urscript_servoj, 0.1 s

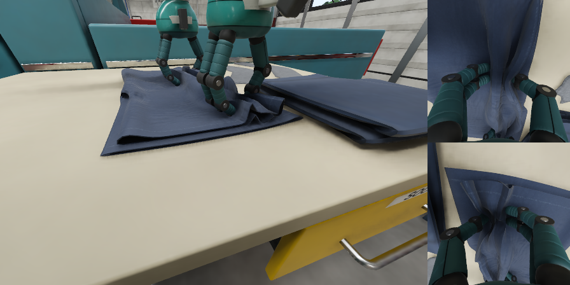R joints 123 26 -84 97 94 -81 -50, 409 95 819, 1 0 -100, -84 55 -1, 27, tips 0 -25 144, 12 19 145, -12 20 145. L joints 114 77 -89 101 -82 76 10, 530 267 819, 1 0 -100, 78 -62 1, 28, tips 0 23 143, 12 -22 145, -12 -22 145. Torso joints 366. Base. Head 23 34. Camera 174 34 905, 76 32 -56, 39 -92 0
servoj([2.1480, 0.4524, -1.4657, 1.6899, 1.6458, -1.4183, -0.8694]) # right
rq_move(200) # right
set_thumb([0.000, -0.025, 0.144]) # right
set_index([0.012, 0.019, 0.145]) # right
set_middle([-0.012, 0.020, 0.145]) # right
servoj([1.9860, 1.3476, -1.5588, 1.7706, -1.4343, 1.3322, 0.1680]) # left
rq_move(198) # left
set_thumb([0.000, 0.023, 0.143]) # left
set_index([0.012, -0.022, 0.145]) # left
set_middle([-0.012, -0.022, 0.145]) # left
set_torso([0.366])
set_base([0.000, 0.000, 0.0000])
set_head([0.3982, 0.6000])

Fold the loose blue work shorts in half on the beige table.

servoj([2.1450, 0.4570, -1.4671, 1.6856, 1.6438, -1.4189, -0.8780]) # right
set_thumb([0.000, -0.026, 0.144]) # right
set_middle([-0.012, 0.018, 0.146]) # right
servoj([1.9854, 1.3355, -1.5584, 1.7565, -1.4343, 1.3325, 0.1658]) # left
rq_move(199) # left
set_thumb([0.000, 0.025, 0.144]) # left
set_index([0.012, -0.020, 0.146]) # left
set_middle([-0.012, -0.020, 0.146]) # left
